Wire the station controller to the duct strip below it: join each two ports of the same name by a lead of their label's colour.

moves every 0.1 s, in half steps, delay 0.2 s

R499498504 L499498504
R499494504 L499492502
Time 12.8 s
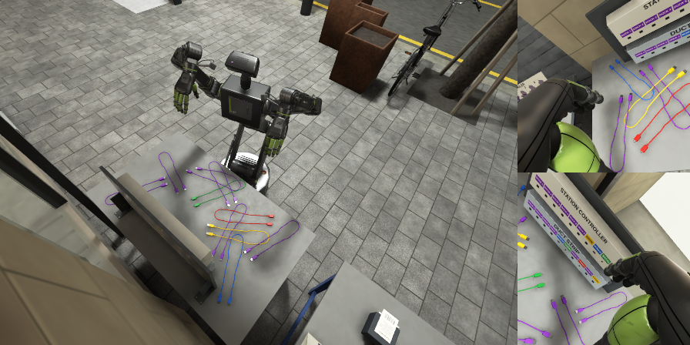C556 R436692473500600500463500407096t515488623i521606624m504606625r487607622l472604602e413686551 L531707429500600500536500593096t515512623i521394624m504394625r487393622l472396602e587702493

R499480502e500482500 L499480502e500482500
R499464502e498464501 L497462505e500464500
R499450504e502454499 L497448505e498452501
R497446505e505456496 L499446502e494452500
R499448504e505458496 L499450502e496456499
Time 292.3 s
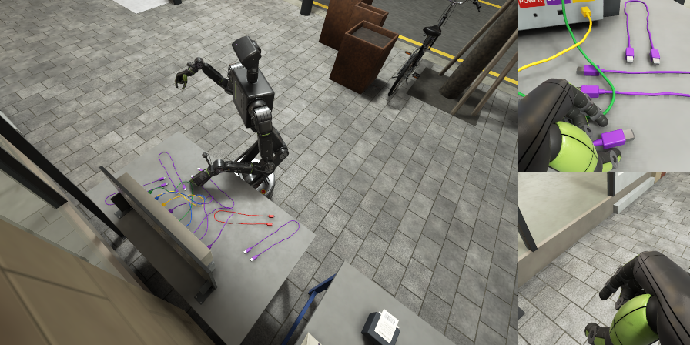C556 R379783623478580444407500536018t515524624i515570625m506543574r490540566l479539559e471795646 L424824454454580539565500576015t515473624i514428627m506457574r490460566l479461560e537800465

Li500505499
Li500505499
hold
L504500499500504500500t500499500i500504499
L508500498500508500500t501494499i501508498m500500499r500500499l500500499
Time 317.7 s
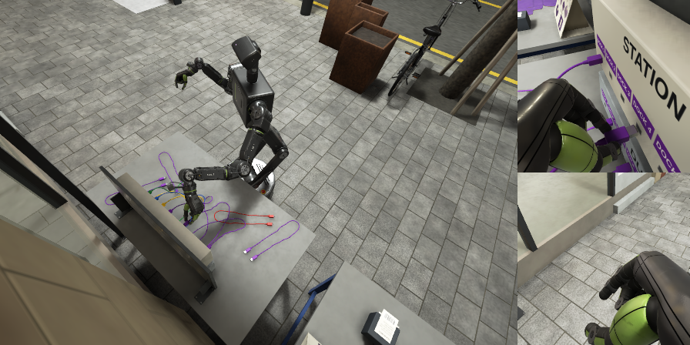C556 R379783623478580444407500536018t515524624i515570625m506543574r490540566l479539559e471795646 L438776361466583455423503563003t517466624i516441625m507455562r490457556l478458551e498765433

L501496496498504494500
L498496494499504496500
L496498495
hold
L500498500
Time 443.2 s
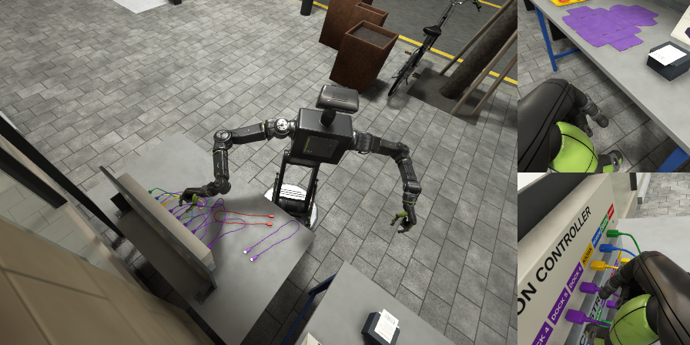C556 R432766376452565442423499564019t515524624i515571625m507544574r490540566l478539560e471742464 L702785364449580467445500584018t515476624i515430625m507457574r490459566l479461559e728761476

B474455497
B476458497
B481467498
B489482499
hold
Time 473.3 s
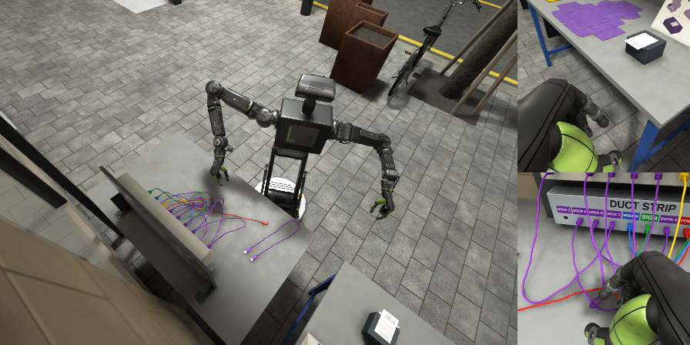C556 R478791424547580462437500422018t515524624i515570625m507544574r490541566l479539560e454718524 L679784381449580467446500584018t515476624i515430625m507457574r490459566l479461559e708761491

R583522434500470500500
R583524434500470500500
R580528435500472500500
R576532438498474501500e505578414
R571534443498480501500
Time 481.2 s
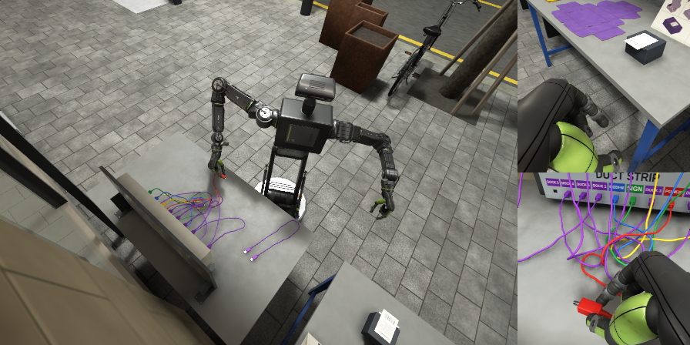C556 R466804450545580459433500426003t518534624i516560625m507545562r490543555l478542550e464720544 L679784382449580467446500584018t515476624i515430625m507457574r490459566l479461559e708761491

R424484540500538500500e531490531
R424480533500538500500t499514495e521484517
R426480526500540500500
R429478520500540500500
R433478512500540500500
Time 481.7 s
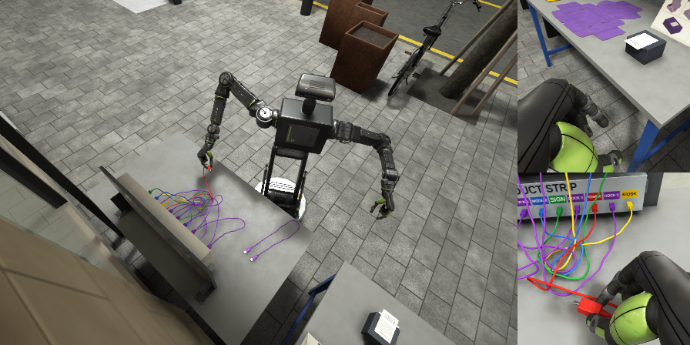C556 R443800462526579444409500458003t517534624i516560625m507545562r490543555l478542550e474716554 L679784382449580467446500584018t515476624i515430625m507457574r490459566l479461559e708761491

R436478507500540500500e492484488
R438478500500538500500e491492488
R439478496500538500500e485492481
R440476492500540500500e478488473
R441474487500540500500e475486468
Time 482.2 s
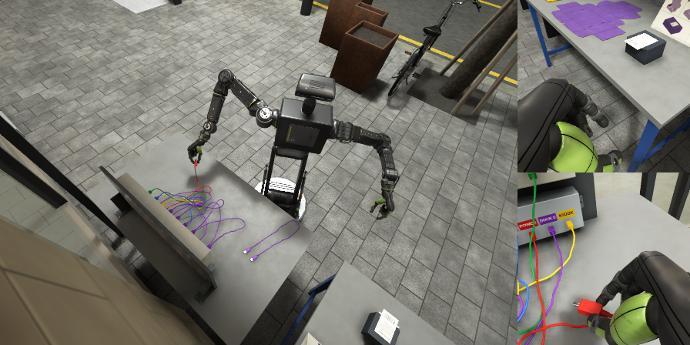C556 R425794464505579438400500492003t517534624i516560625m507545562r490543555l478542550e472712551 L679784382449580467446500584018t515476624i515430625m507457574r490459566l479461559e708761491

R438474480500538500500e470490460
R436472472500538500500e467498455
R435468460500540500500
R436466449500540500500t501515496i503485495
R439466438501538502500
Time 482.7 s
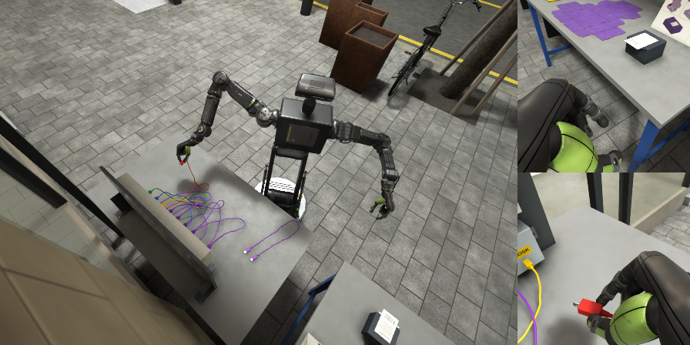C556 R407786459483578440404501529003t517534624i516560625m507545562r490543555l478542550e464710540 L679784382449580467446500584018t515476624i515430625m507457574r490459566l479461559e708761491

R444468430501538502500t500514496
R463478448500528500500t500516494i502483493
R485490477t501518494i503481493
Rt501515495i502484494
R502496501t501514496i502485495
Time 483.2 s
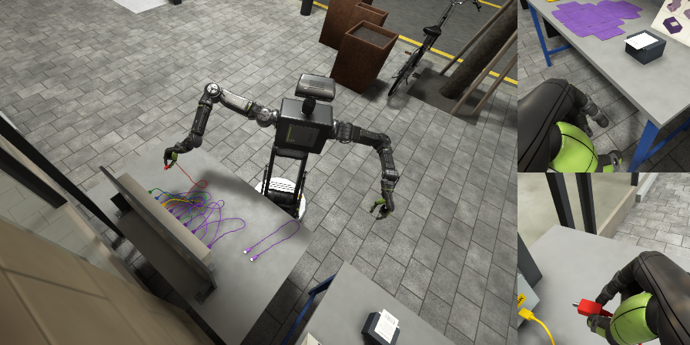C556 R395780446468578447415501553003t516534624i516560625m507545562r490543555l478542550e455718526 L678784381449580468446500584018t515476624i515430625m507457574r490459566l479461559e708761491

Rt501514495
hold
hold
R485492467500504500500
R468486436500510500500
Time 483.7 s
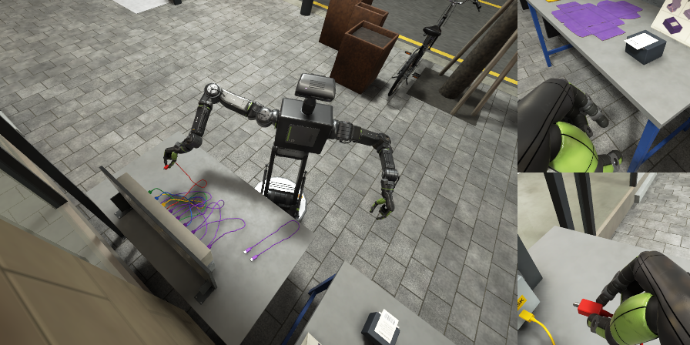C556 R395780446467578447415501553003t517534624i516560626m507545562r490543555l478542550e454718526 L678784381449580468446500584018t515476624i515430625m507457574r490459566l479461559e708761491

R455488413500512500500t501516495i503483494
R450490408501514502500t501514496i503485495
R448492410501514502500t501516495i503483494
R449494419501512502500t501519493i503481492
R458496437t501522492i503478491
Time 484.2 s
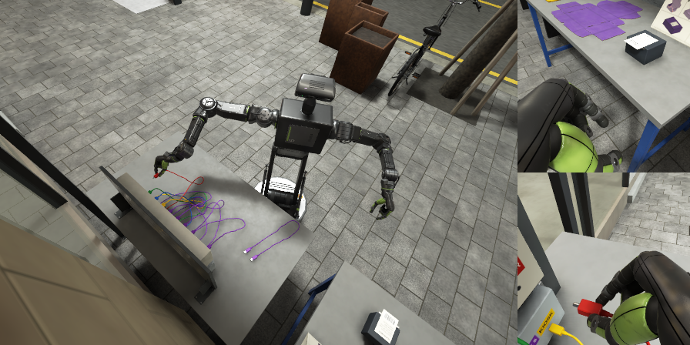C556 R383777425462578451421501562003t517534625i516560626m507545562r490543555l478542550e448733504 L678784381449580468446500584018t515476624i515430625m507457574r490459566l479461559e708761491

R467498457t502525490i505475489
R482496478t502528488i505473487
R494496493t502526489i505474488
Rt502523491i505477490
Rt501514495i502485494
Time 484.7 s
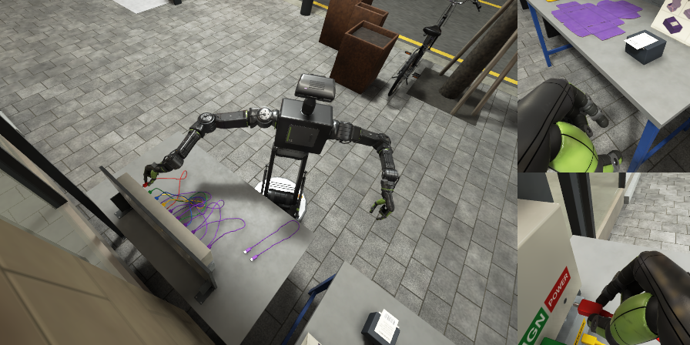C556 R376777415461578452423501564003t516535624i516559625m507545562r490543555l478542550e449739490 L678784381449580468446500584018t515476624i515430625m507457574r490459566l479461559e708761491

Ri503485495
hold
hold
R504496501
hold
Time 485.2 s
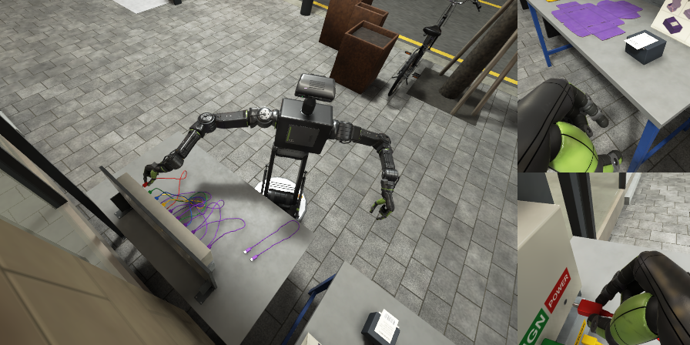C556 R376777415460578452423500564003t516534624i516560626m507545562r490543555l478542550e449739490 L678784381449580468446500584018t515476624i515430625m507457574r490459566l479461559e708761491

hold
hold
R497498497501504498500
R494496493503506497500
R494496493503504497500
R496496495
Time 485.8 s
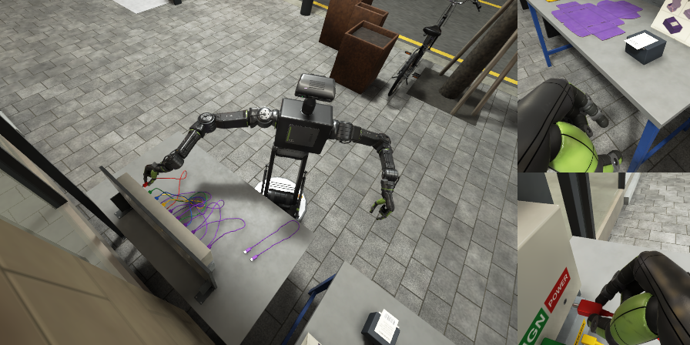C556 R376777415460578452424501565003t516534624i517560626m507545562r490543555l478542550e449739489 L678784381449580468446500584018t515476624i515430625m507457574r490459566l479461559e708761491

R497498497
hold
hold
R502496501
hold
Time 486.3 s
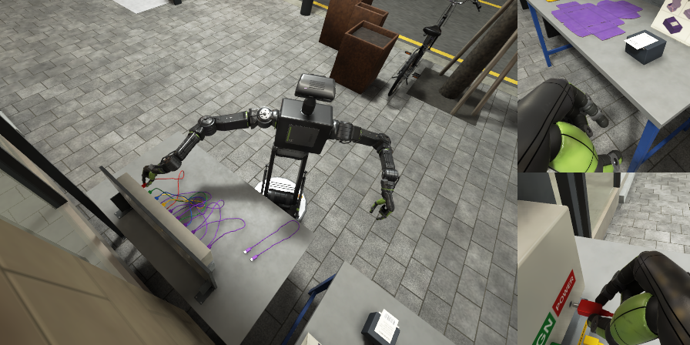C556 R375777413461580454425501566003t516534624i517560626m507545562r490543555l478542550e450740485 L678784381449580468446500584018t515476624i515430625m507457574r490459566l479461559e708761491

R502496499
R499496498
R497496497502500499500
R496496495
R496498495499500498500
R498498494498500499500
R500498494t502517495i502481493
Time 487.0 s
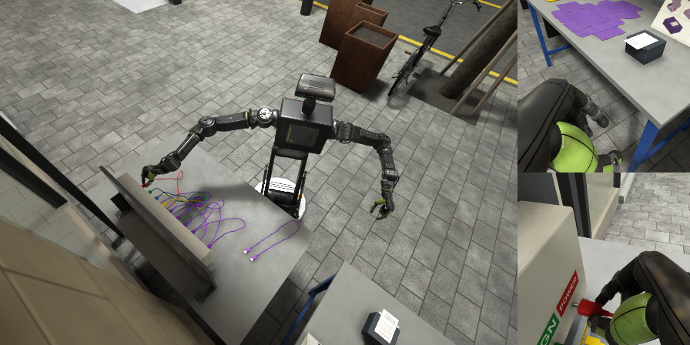C556 R374777413461580455425501566003t516534624i516560626m507545562r490543555l478542550e450741483 L678784381449580468446500584018t515476624i515430625m507457574r490459566l479461559e708761491

Rt503520493i503478491
Rt503523491i504476489
R499500496t504526490i505473488
Rt504528488i506471486
Rt505530487i505469484
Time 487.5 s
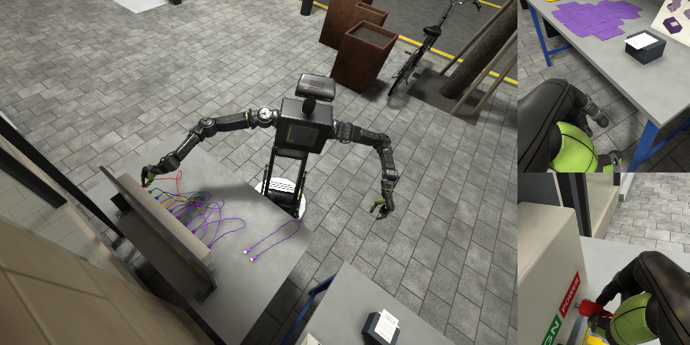C556 R374777412461580454425502566003t516534624i516559626m507545562r490543555l478542550e450741483 L678784381449580468446500584018t515476624i515430625m507457574r490459566l479461559e708761491

Ri506470485
Ri506470485
R499500498498500499500
R498502499487500491500
R498504501475500484500
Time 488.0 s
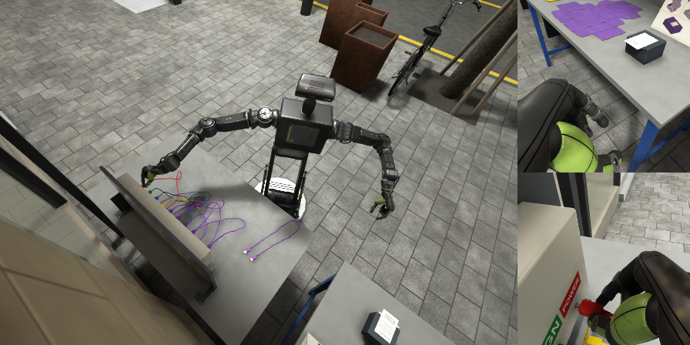C556 R374777412461580454425502566003t516535624i516559625m507545562r490543555l478542550e450741483 L679784381449580468446500584018t515476624i515430625m507457574r490459566l479461559e708761491

R496502499473500478500
R496500499477500477500
R498500494494498493500
R502500491512498515500
R503500489521500525500
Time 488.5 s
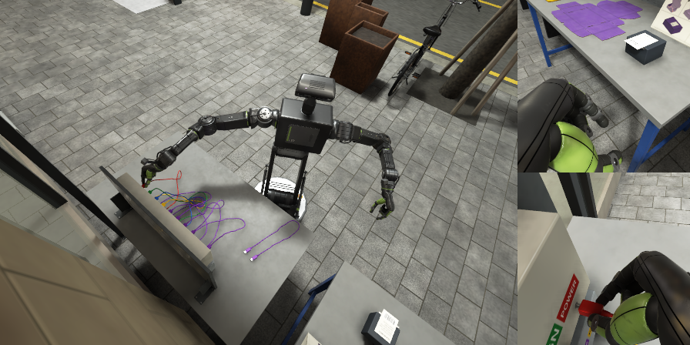C556 R373777412473576441428525564003t516535624i516559625m507545562r490543555l478542550e450740486 L679784381449580467446500584018t515476624i515430625m507457574r490459566l479461559e708761491

R503500487522500527500
R502500485520500526500e505504480
R501502487517500522500e503500481
R499502488502500506500e501498487
R497502488489498491500e499498498
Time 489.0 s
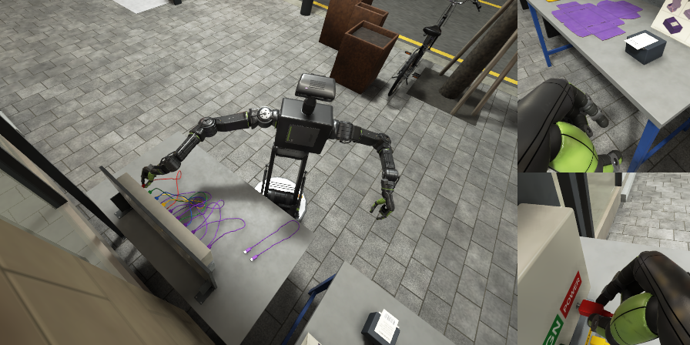C556 R374777412456578455425497567002t516535624i516559625m507545562r490543555l478542550e450741482 L679784381449580468446500584018t515476624i515430625m507457574r490459566l479461559e708761491

R495500491489498489500
hold
hold
hold
R494502485498498499500
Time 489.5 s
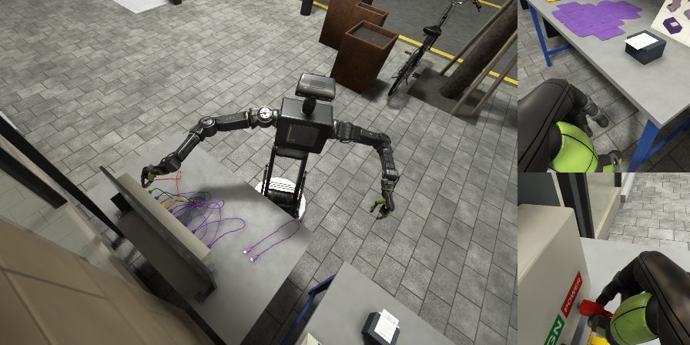C556 R373777411459578452426502567002t516535624i516559625m507545562r490543555l478542550e450740483 L679784382449580467446500584018t515476624i515430625m507457574r490459566l479461559e708761491

R491504484497498497500
R493504483
R495504483498498499500
hold
hold
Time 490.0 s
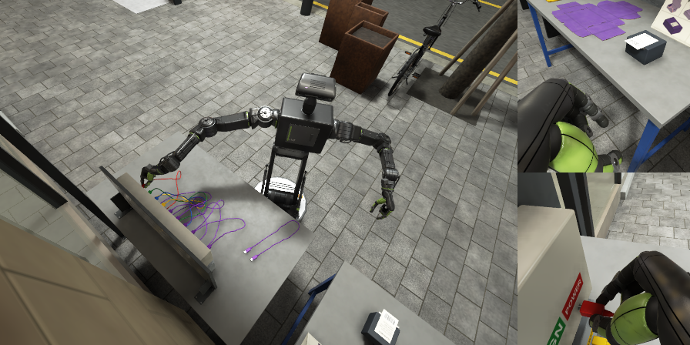C556 R373777411460578452426504567002t514535624i516559625m507545562r490543555l478542550e450740482 L679784382449580467446500584018t515476624i515430625m507457574r490459566l479461559e708761491

R497506480496498501500
R496508478494498500500
Rt505530486i506470485
R494506479
hold
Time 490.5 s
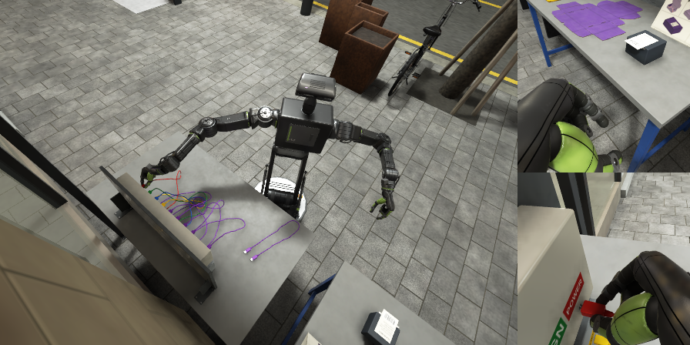C556 R373777411460577450426505567002t513535624i516560625m507545562r490543555l478542550e450741482 L679784382449580467446500584018t515476624i515430625m507457574r490459566l479461559e708761491

R497504482498498501500
R500504485
hold
Rt505521492i505476490
R500500494t501507498i501491498
R502498499t500499500i500501500
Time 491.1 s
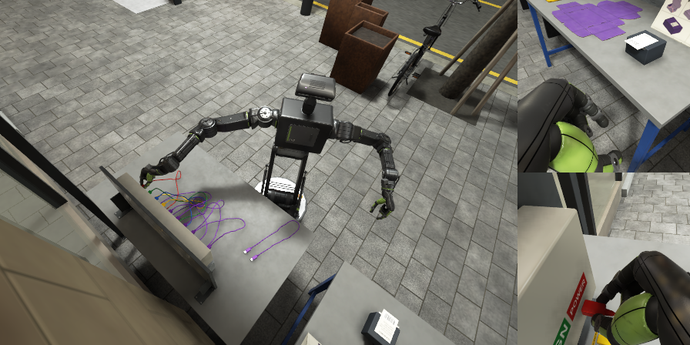C556 R372777410460576449426506567001t512537623i515561626m507545563r490543555l478542550e450741481 L679784382449580467446500584018t515476624i515430625m507457574r490459566l479461559e708761491

R502498499t500497500i500503500
R502496501t500495500i500504500
R511480511t501488500i500509499m500499505r500498504l500499503
R521462523t502490501i500509499m500499504r500499503
R523450531i500504499m500499508r500498507l501498506
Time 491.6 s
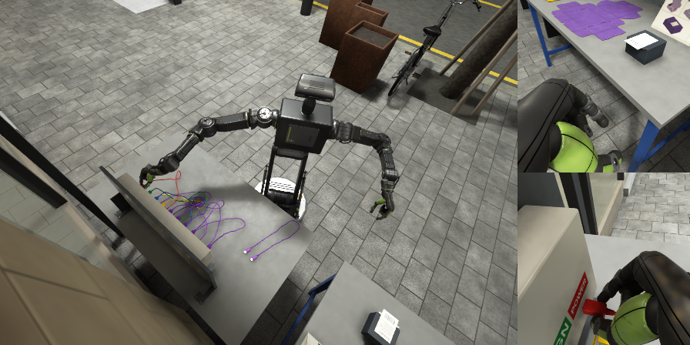C556 R373777410461576449425506566008t512532624i515566626m507545563r490543555l478542550e450740484 L678784381449580468446500584018t515476624i515430625m507457574r490459566l479461559e708761491

R523450529m500500506r500499503l500499503
R513468517t501500500i500498500m500500506r500497504
Rm500500504r500499503l501499503
R500498500r500499503l501499503
Ri500499500
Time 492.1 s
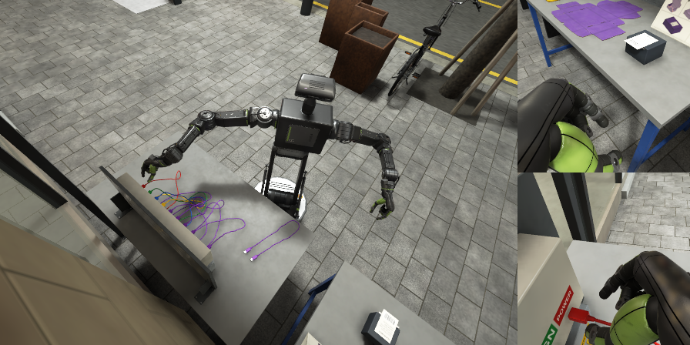C556 R377767416460576449425506566019t514524625i515571625m507544572r490540562l478540556e449736492 L678784381449580468446500584018t515476624i515430625m507457574r490459566l479461559e708761491

Rr500500502l500500502
R502498501r500501501 B502504500
Rr500501501 B507512500
B512521500
B516529500
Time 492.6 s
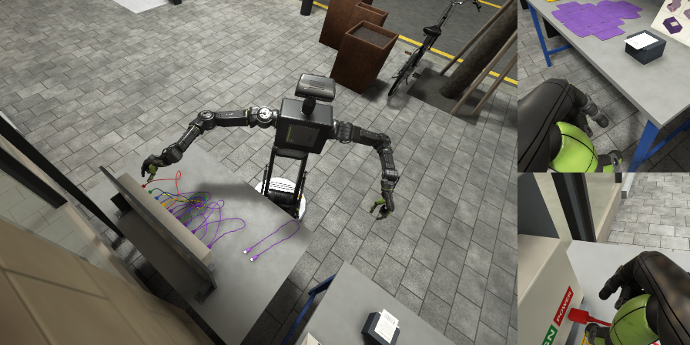C556 R377767416461576448425506566018t515524624i515570625m507544574r490540566l479539560e450736491 L679783381450580467446501584018t515476624i515430625m507457574r490459566l479461559e710761490

B520536500
B524543500
B528549499
B530553499
B532557500
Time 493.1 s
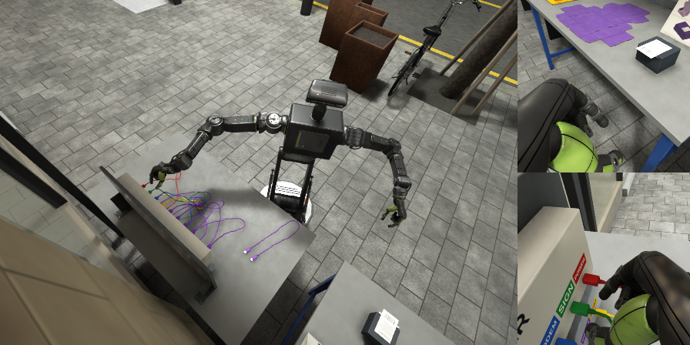C556 R392767404461576449425506566018t515524624i515570625m507544574r490540566l479539560e464736480 L694784369449580467446500584018t515476624i515430625m507457574r490459566l479461559e723761479

B533560500
B534560500
B534561500
B534560500
B532557499
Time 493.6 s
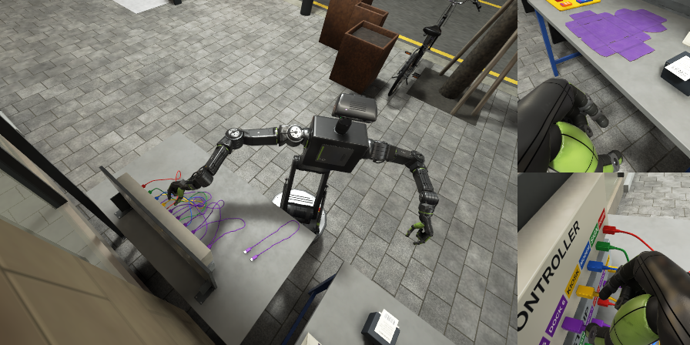C556 R420767382460576449425506566018t515524624i515570625m507544574r490540566l479539560e491736458 L721784347449580468446500584018t515476624i515430625m507457574r490459566l479461559e751761457

B530554499
B527550500
B524543500
B521536500
B517529500
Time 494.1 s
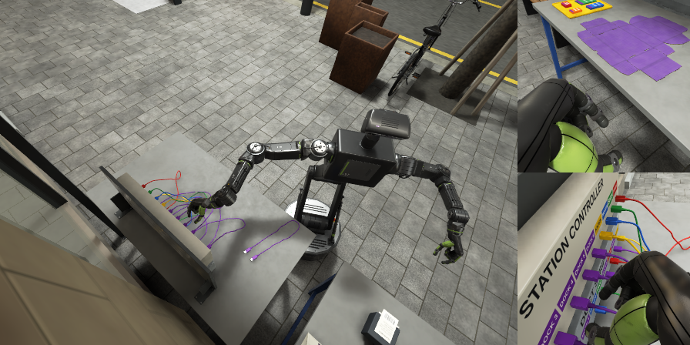C556 R447767360460576449426506567018t515524624i515570625m507544574r490540566l479539560e518736437 L748784325449580468447500585018t515476624i515430625m507457574r490459566l479461559e778761435

B512522500
B507513500
hold
hold
hold
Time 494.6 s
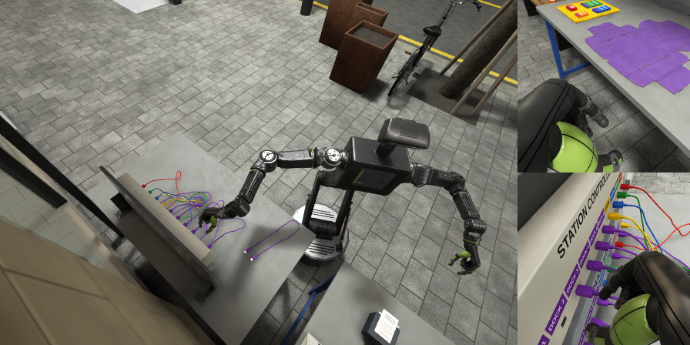C556 R459767350460576449426506567018t515524624i515570625m507544574r490540566l479539560e530736427 L761784314449580468447500585018t515476624i515430625m507457574r490459566l479461559e790761425

hold
hold
hold
hold
hold
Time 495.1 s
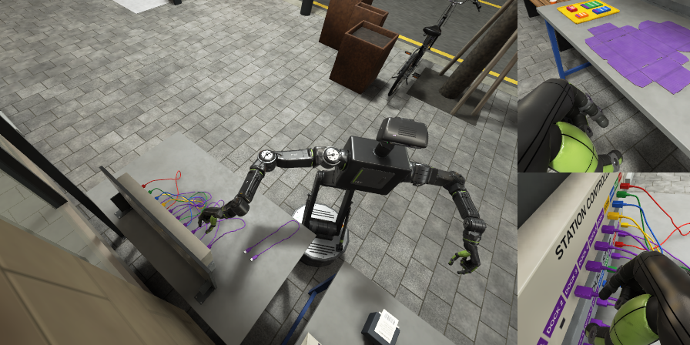C556 R459767351460576449426506566018t515524624i515570625m507544574r490540566l479539560e530736426 L760784315449580468447500585018t515476624i515430625m507457574r490459566l479461559e790761425

hold
R534508503
R571518501
R596528501
R602532501
